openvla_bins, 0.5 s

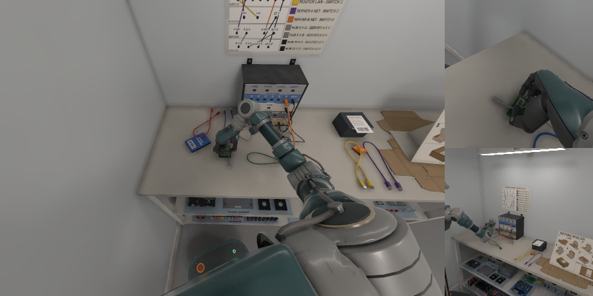R 16 23 712, 5 74 67, -98 18 -12, 12, tips 17 28 107, 17 66 108, 6 44 74, -10 40 66, -21 39 60. Base. Camera 633, 0 -57 -82

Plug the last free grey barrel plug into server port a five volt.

140 161 129 125 141 144 12 128 132 128 128 125 127 128 128 127 128 128 127 127 128 127 128 128 128
